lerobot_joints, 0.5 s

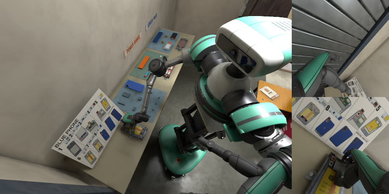R joints 60 20 -97 79 24 -80 111, 506 -78 25, 4 -2 -100, 83 -56 4, 18, tips 17 24 106, 18 70 108, 6 45 64, -11 42 57, -22 41 52. L joints 82 111 -22 132 96 -68 109, 333 321 686, 73 -55 -40, -61 -79 -3, 96, tips 15 12 123, 21 -106 124, 4 -106 125, -13 -107 122, -28 -104 102. Torso joints 426. Base. Camera 431 342 1000, -8 -55 -83, -98 17 -2
{"right_j1.pos": 60.2, "right_j2.pos": 20.1, "right_j3.pos": -96.7, "right_j4.pos": 79.5, "right_j5.pos": 24.3, "right_j6.pos": -79.9, "right_j7.pos": 111.2, "right_grip.pos": 19, "right_thumb_x.pos": 16.7, "right_thumb_y.pos": 23.9, "right_thumb_z.pos": 105.8, "right_index_x.pos": 17.6, "right_index_y.pos": 69.9, "right_index_z.pos": 107.7, "right_middle_x.pos": 6.0, "right_middle_y.pos": 44.6, "right_middle_z.pos": 63.8, "right_ring_x.pos": -10.5, "right_ring_y.pos": 41.8, "right_ring_z.pos": 57.2, "right_little_x.pos": -21.9, "right_little_y.pos": 41.4, "right_little_z.pos": 52.0, "left_j1.pos": 81.6, "left_j2.pos": 110.5, "left_j3.pos": -22.2, "left_j4.pos": 131.7, "left_j5.pos": 95.9, "left_j6.pos": -68.4, "left_j7.pos": 109.4, "left_grip.pos": 100, "left_thumb_x.pos": 15.1, "left_thumb_y.pos": 12.0, "left_thumb_z.pos": 123.1, "left_index_x.pos": 21.1, "left_index_y.pos": -105.6, "left_index_z.pos": 124.2, "left_middle_x.pos": 4.0, "left_middle_y.pos": -106.2, "left_middle_z.pos": 125.3, "left_ring_x.pos": -12.5, "left_ring_y.pos": -106.9, "left_ring_z.pos": 121.5, "left_little_x.pos": -28.1, "left_little_y.pos": -104.4, "left_little_z.pos": 102.2, "t1.pos": 426.1, "forward.pos": 0.0, "left.pos": 0.0, "turn_left.pos": 0.0}

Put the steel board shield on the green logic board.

{"right_j1.pos": 60.2, "right_j2.pos": 20.0, "right_j3.pos": -96.7, "right_j4.pos": 79.3, "right_j5.pos": 24.3, "right_j6.pos": -79.8, "right_j7.pos": 111.1, "right_grip.pos": 52, "right_thumb_x.pos": 12.1, "right_thumb_y.pos": -1.3, "right_thumb_z.pos": 117.3, "right_index_x.pos": 15.4, "right_index_y.pos": 84.6, "right_index_z.pos": 116.7, "right_middle_x.pos": 6.0, "right_middle_y.pos": 43.6, "right_middle_z.pos": 73.4, "right_ring_x.pos": -10.5, "right_ring_y.pos": 40.8, "right_ring_z.pos": 61.2, "right_little_x.pos": -21.2, "right_little_y.pos": 38.6, "right_little_z.pos": 56.8, "left_j1.pos": 81.4, "left_j2.pos": 110.4, "left_j3.pos": -22.1, "left_j4.pos": 131.6, "left_j5.pos": 95.7, "left_j6.pos": -68.5, "left_j7.pos": 109.4, "left_grip.pos": 100, "left_thumb_x.pos": 15.0, "left_thumb_y.pos": 12.0, "left_thumb_z.pos": 123.1, "left_index_x.pos": 21.1, "left_index_y.pos": -105.6, "left_index_z.pos": 124.2, "left_middle_x.pos": 4.0, "left_middle_y.pos": -106.2, "left_middle_z.pos": 125.3, "left_ring_x.pos": -12.6, "left_ring_y.pos": -106.9, "left_ring_z.pos": 121.5, "left_little_x.pos": -28.1, "left_little_y.pos": -104.4, "left_little_z.pos": 102.2, "t1.pos": 426.0, "forward.pos": -0.1, "left.pos": 0.1, "turn_left.pos": 0.0}
